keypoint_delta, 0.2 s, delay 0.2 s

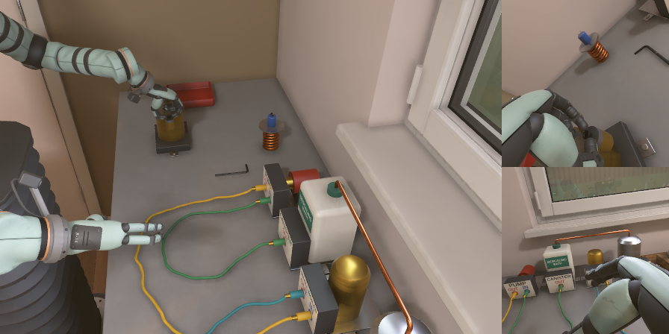R -192 505 470, 21 61 76, 97 -2 -25, 81, tips 13 -10 103, 18 89 104, 3 90 105. L -224 640 1002, -1 100 1, -89 0 -45, 5, tips 14 -27 90, 15 -52 92, 5 -36 62. Base. Camera 751, 1 63 78, 100 -1 0

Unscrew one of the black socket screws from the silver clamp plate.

R501501500 L501500501497501523505501473t499500500i501500500m499500500 B500500500
